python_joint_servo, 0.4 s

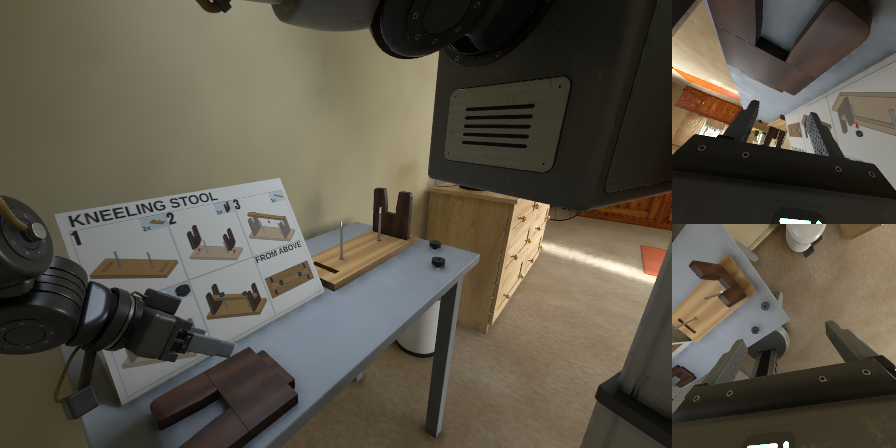R joints 130 33 -130 90 -75 33 139, 558 -344 401, 0 0 -100, 0 -100 0, 110. L joints 49 94 -110 108 -8 30 -138, 258 451 85, 26 -70 -67, 87 47 -16, 67. Torso joints 785. Base. Camera -156 438 393, 86 -41 -32, -43 -90 0
right.servo_j([2.276, 0.576, -2.274, 1.562, -1.307, 0.578, 2.426])
right.gripper.move(0.110)
left.servo_j([0.855, 1.638, -1.928, 1.876, -0.131, 0.527, -2.408])
left.gripper.move(0.067)
torso.move(0.785)
base.move(0.000, 0.000, 0.000)

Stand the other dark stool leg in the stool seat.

left.servo_j([0.782, 1.579, -1.976, 1.676, -0.034, 0.681, -2.656])
